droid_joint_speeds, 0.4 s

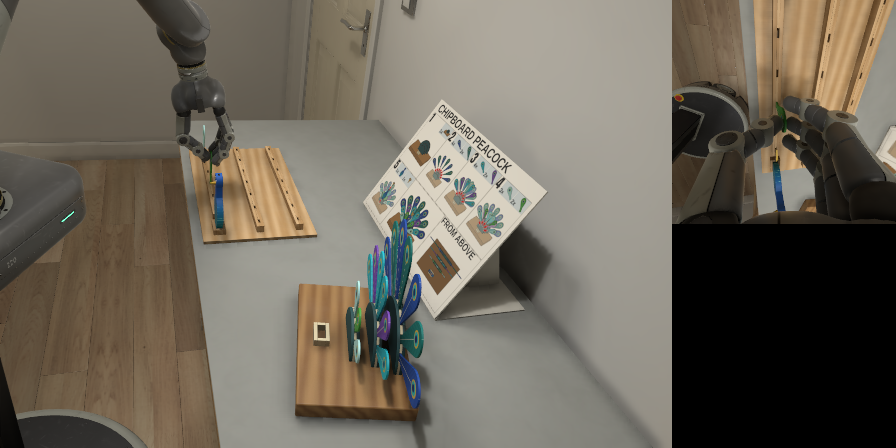R joints -90 34 -12 104 -13 42 43, 200 558 106, 16 9 -98, 87 46 18, 2, tips 0 -13 176, 30 7 178, 0 12 178, -30 9 178. Torso joints 752. Base. Camera 672 -567 694, -12 84 -53, 97 21 11

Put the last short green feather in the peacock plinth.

[0.04, -0.22, -0.15, 0.14, -0.08, 0.14, -0.20, 1.00, 0.000, 0.019, -0.010, 0.000, -0.010, -0.005, 0.000, -0.012, -0.005, 0.000, -0.014, -0.005, -0.001, 0.000, 0.000, 0.000]
